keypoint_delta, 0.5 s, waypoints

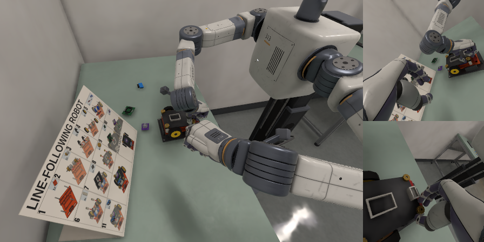R 75 572 538, 0 100 0, 61 0 79, 25, tips 15 27 125, 24 67 125, 6 67 125, -10 40 66, -22 39 60. L 63 400 282, -21 94 27, 56 34 -75, 26, tips 15 -26 125, 24 -67 125, 7 -67 126, -10 -40 66, -21 -39 60. Base. Camera 657, 3 73 68, 100 -4 0

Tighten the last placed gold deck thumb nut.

R501500500506500509492500491t500505500i500494500m500494500r500500499l500500500 L500500501497499502503502496t500500500i500500500m500500500r500500499l500500500 B500500500
